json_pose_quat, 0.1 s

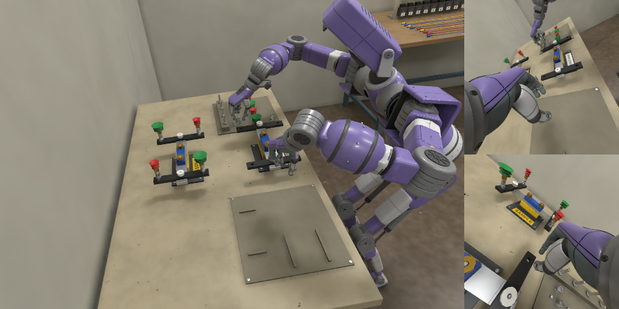R 580 -200 115, 3 1 -100, 99 12 3, 9, tips 15 29 124, 15 63 125, 6 44 74, -10 40 66. L 506 247 196, 0 0 -100, -38 93 0, 42, tips 15 -18 124, 24 -75 126, 6 -75 125, -10 -40 66. Base. Camera 706 982 825, -5 -80 -60, -99 13 -9
{"right": {"position": [0.580, -0.200, 0.115], "rotation": [0.009, 0.662, 0.750, 0.012], "gripper": 0.009, "thumb": [0.015, 0.029, 0.124], "index": [0.015, 0.063, 0.125], "middle": [0.006, 0.044, 0.074], "ring": [-0.010, 0.040, 0.066]}, "left": {"position": [0.506, 0.247, 0.196], "rotation": [0.002, -0.192, 0.981, 0.002], "gripper": 0.042, "thumb": [0.015, -0.018, 0.124], "index": [0.024, -0.075, 0.126], "middle": [0.006, -0.075, 0.125], "ring": [-0.010, -0.040, 0.066]}, "base": [0.000, 0.000, 0.000]}

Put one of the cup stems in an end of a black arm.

{"right": {"position": [0.602, -0.248, 0.112], "rotation": [0.014, 0.655, 0.755, 0.019], "gripper": 0.000, "thumb": [0.015, 0.030, 0.124], "index": [0.015, 0.062, 0.125], "middle": [0.007, 0.044, 0.074], "ring": [-0.010, 0.040, 0.065]}, "left": {"thumb": [0.015, -0.019, 0.124]}}
